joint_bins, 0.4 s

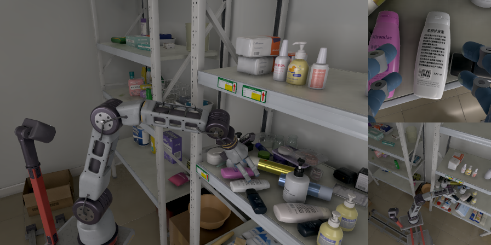R joints 85 12 84 22 58 57, 458 -608 97, 36 -41 -84, -84 -54 -9, 69, tips 18 -42 146, 18 42 146, -18 42 147, -18 -42 146. Torso joints 222. Base. Camera -398 -612 627, 89 26 -38, 28 -96 0

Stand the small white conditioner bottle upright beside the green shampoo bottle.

107 169 71 74 172 187 139 128 128 128 128 128 128 128 128 128 128 128 128 128 128 128 128
